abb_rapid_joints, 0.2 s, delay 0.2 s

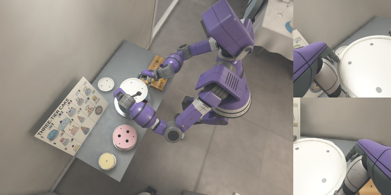R joints 72 -5 -73 98 4 -100 103, 456 177 913, 13 35 -93, 93 -36 0, 60, tips 11 -6 124, 12 93 124, 6 44 69, -10 41 61. L joints 43 50 -3 94 71 -75 -9, 512 333 914, -7 -21 -97, -94 34 0, 60, tips 9 3 124, 13 -100 125, 6 -44 67, -10 -41 59. Torso joints 443. Base. Camera 244 727 1901, 13 -42 -90, -89 -45 8
T_ROB_R: MoveAbsJ [71.5,-4.5,-72.6,98.1,4.3,-100.4,103.3], vmax, fine, tool0;
T_ROB_R: g_MoveTo 59.7;
T_ROB_R: Set_thumb [11.1,-6.2,123.5];
T_ROB_R: Set_index [12.2,93.4,124.2];
T_ROB_R: Set_middle [6.3,43.6,68.8];
T_ROB_R: Set_ring [-9.9,40.5,60.5];
T_ROB_L: MoveAbsJ [43.4,49.7,-3.5,94.5,70.8,-74.8,-9.2], vmax, fine, tool0;
T_ROB_L: g_MoveTo 59.9;
T_ROB_L: Set_thumb [8.7,3.1,123.8];
T_ROB_L: Set_index [12.9,-99.8,125.1];
T_ROB_L: Set_middle [6.4,-43.8,67.2];
T_ROB_L: Set_ring [-10.0,-41.4,59.3];
Set_torso [442.8];
Set_base [0.0,0.0,0.0];

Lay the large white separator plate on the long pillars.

T_ROB_R: MoveAbsJ [73.1,-2.4,-75.7,97.1,7.0,-95.9,105.6], vmax, fine, tool0;
T_ROB_R: g_MoveTo 44.7;
T_ROB_R: Set_thumb [14.5,1.8,125.0];
T_ROB_R: Set_index [15.2,84.2,125.3];
T_ROB_R: Set_middle [6.3,44.6,65.9];
T_ROB_R: Set_ring [-9.9,41.3,59.3];
T_ROB_L: MoveAbsJ [41.7,49.0,-4.0,95.1,68.5,-73.1,-7.8], vmax, fine, tool0;
T_ROB_L: g_MoveTo 44.9;
T_ROB_L: Set_thumb [14.5,-5.5,125.6];
T_ROB_L: Set_index [14.5,-93.4,127.1];
T_ROB_L: Set_middle [6.4,-43.8,68.0];
T_ROB_L: Set_ring [-10.0,-41.0,60.1];
Set_base [-0.1,0.2,0.0];
